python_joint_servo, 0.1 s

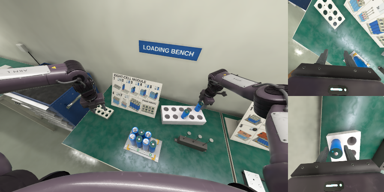R joints 88 35 -123 43 -64 23 15, 602 -418 126, 0 0 -100, -100 2 0, 52. L joints 120 58 -130 110 -71 9 -21, 447 296 237, 0 0 -100, 34 -94 0, 52. Torso joints 881. Base. Camera 135 4 739, 66 3 -75, 5 -100 0
right.servo_j([1.541, 0.617, -2.147, 0.753, -1.117, 0.401, 0.258])
right.gripper.move(0.052)
left.servo_j([2.087, 1.006, -2.261, 1.926, -1.246, 0.165, -0.369])
left.gripper.move(0.052)
torso.move(0.881)
base.move(0.000, 0.000, 0.000)

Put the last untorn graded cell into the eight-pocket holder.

right.servo_j([1.543, 0.622, -2.143, 0.767, -1.118, 0.393, 0.263])
left.servo_j([2.087, 1.006, -2.261, 1.927, -1.246, 0.164, -0.369])
